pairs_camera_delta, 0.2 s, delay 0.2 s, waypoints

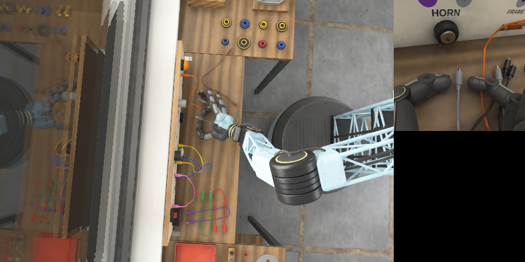R 19 -55 1466, -70 -30 65, 37 -93 -4, 24, tips 0 -25 158, 30 122 159, 0 22 160, -30 125 157. Base. Camera 1467, 1 -9 -100

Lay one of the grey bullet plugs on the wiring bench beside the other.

position x=+0 y=+0 z=+4 rotation rx=+0.1 ry=-0.1 rz=+0.4 grip=-7 thumb thumb_x=+0 thumb_y=+4 thumb_z=+0 index index_x=+0 index_y=+3 index_z=-2 middle middle_x=+0 middle_y=-4 middle_z=+0 ring ring_x=+0 ring_y=+0 ring_z=+0 | base forward=+0 left=+0 turn_left=+0.0
